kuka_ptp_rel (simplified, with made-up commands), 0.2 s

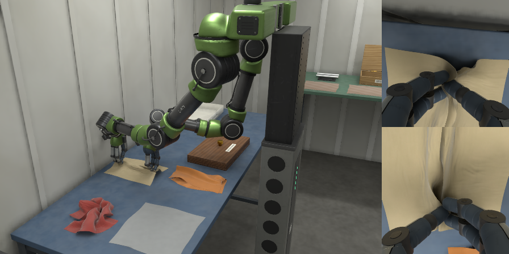R joints -24 6 98 35 -86 118, 465 21 894, 0 -1 -100, -1 -100 1, 0, tips 0 -5 145, 12 5 147, -12 5 146. L joints -14 34 57 38 -83 101, 649 15 894, 0 1 -100, -1 -100 -1, 0, tips 0 7 146, 12 -4 146, -12 -4 147. Torso joints 698. Base. Camera -306 1271 1690, 38 -84 -38, -91 -41 -1

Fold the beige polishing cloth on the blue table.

R: PTP_REL {A1 -0.04, A2 0.25, A3 1.46, A4 -0.06, A5 -1.38, A6 1.02}
L: PTP_REL {A1 -0.01, A2 -0.13, A3 1.89, A4 -0.12, A5 -1.37, A6 1.11}
L: GRIP(0.1)
